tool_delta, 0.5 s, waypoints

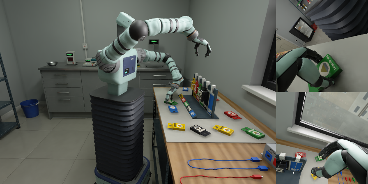R 375 107 976, 17 94 30, 90 -2 -43, 34, tips 12 16 104, 18 63 105, 3 63 105. L 260 518 1254, 0 100 0, 66 1 75, 51, tips 13 -9 105, 17 -72 106, 3 -72 106. Base. Camera 538, 0 33 94, 100 0 0

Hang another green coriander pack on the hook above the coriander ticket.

R500500500500500500500t500500500i500500500m500500500 L478507430485459485486t501488499i500507500m500505499 B500500500
